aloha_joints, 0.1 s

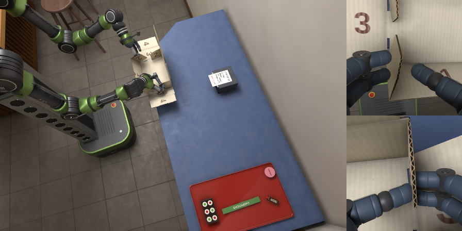R joints 5 0 101 45 -67 67, 617 -198 37, 68 -6 -73, -8 -100 1, 0, tips 0 2 124, 12 16 129, -12 16 129. L joints -12 9 107 49 -91 102, 544 19 106, 27 -22 -94, -12 -97 19, 21, tips 0 16 138, 12 -22 141, -12 -23 142. Torso joints 664. Base. Camera 569 -819 1137, 3 35 -93, 94 -33 -9
[-0.201, 0.161, 1.875, 0.851, -1.584, 1.782, 0.17, 0.000, 0.016, 0.138, 0.012, -0.022, 0.141, -0.012, -0.023, 0.142, 0.091, -0.002, 1.767, 0.780, -1.163, 1.176, 0.00, 0.000, 0.002, 0.124, 0.012, 0.016, 0.129, -0.012, 0.016, 0.129, 0.664, 0.000, 0.000, 0.000]

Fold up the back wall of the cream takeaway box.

[-0.107, 0.210, 1.769, 1.158, -1.607, 1.749, 0.35, 0.000, 0.034, 0.134, 0.012, -0.031, 0.133, -0.012, -0.031, 0.134, 0.096, -0.003, 1.745, 0.796, -1.159, 1.161, 0.00, 0.000, 0.011, 0.118, 0.012, 0.005, 0.124, -0.012, 0.003, 0.123, 0.664, 0.000, 0.000, 0.000]
